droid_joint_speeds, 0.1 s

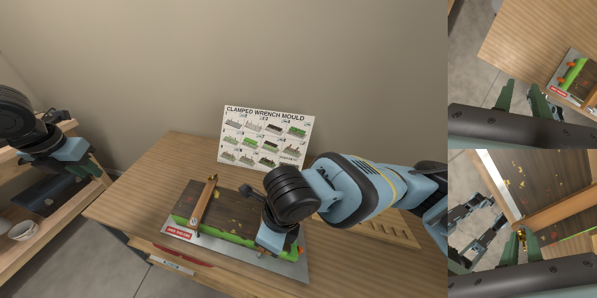R joints 95 34 -83 136 82 -97 41, 298 -110 156, -1 0 -100, 86 -51 0, 15. L joints 98 74 -64 121 87 -97 46, 425 367 269, 21 0 -98, 1 -100 0, 30. Torso joints 472. Base. Head 0 40. Camera 154 0 582, 77 0 -64, 0 -100 0

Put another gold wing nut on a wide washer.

[-0.01, 0.01, -0.01, 0.00, -0.01, 0.01, -0.01, 1.00, 0.00, 0.00, 0.00, 0.00, 0.00, 0.00, 0.00, 0.73, 0.000, 0.000, 0.000, 0.00, 0.00, 0.00]
